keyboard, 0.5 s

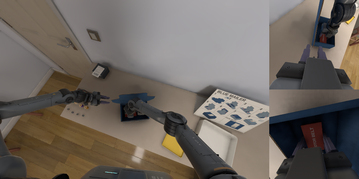R -37 944 130, 0 100 0, -10 0 100, 59. L -213 763 204, 73 68 5, 10 -4 -99, 29. Base. Head 5 69. Camera 1840, 0 93 36, 100 0 0

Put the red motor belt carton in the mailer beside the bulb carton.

R> f7 z11
